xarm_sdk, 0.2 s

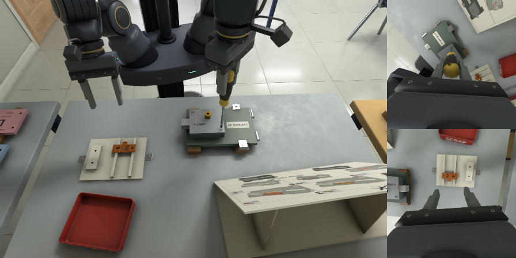R 430 -246 162, 38 -4 -93, -12 -99 0, 60. L 535 45 238, 2 2 -100, 59 -81 0, 33. Base. Camera 870 -126 582, -56 15 -82, 28 96 -2
right.set_servo_cartesian([430.0, -245.8, 162.3, 179.9, -22.2, -6.6])
right.set_gripper_position(466)
left.set_servo_cartesian([534.8, 45.4, 238.0, -179.7, -1.4, 36.1])
left.set_gripper_position(256)
base.move(0.0, 0.0, 0.0)

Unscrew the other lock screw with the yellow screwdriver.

right.set_servo_cartesian([430.0, -245.7, 162.2, 179.9, -22.3, -6.6])
left.set_servo_cartesian([534.1, 46.9, 235.2, -179.7, -1.4, 12.4])
left.set_gripper_position(182)
base.move(0.1, -0.2, 0.0)
